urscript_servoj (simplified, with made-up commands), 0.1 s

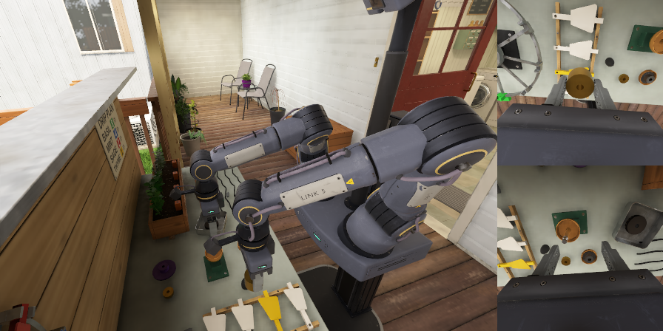R joints -59 71 -72 76 46 75 -6, 526 -14 161, 0 0 -100, -1 -100 0, 71. L joints 7 26 17 98 -31 64 24, 463 211 189, 0 0 -100, -1 -100 0, 45. Torso joints 569. Base. Camera 568 536 690, -26 -83 -50, -95 31 -3
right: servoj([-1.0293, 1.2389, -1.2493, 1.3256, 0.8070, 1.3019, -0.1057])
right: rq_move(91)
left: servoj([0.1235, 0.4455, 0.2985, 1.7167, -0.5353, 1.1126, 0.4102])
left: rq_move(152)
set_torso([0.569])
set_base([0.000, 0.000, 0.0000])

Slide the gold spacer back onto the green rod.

right: servoj([-1.0347, 1.1690, -1.3004, 1.4627, 0.7857, 1.2678, -0.2326])
left: servoj([0.0142, 0.5434, 0.3084, 1.6404, -0.5541, 1.1362, 0.5266])
left: rq_move(175)
set_base([0.000, 0.000, 0.0001])
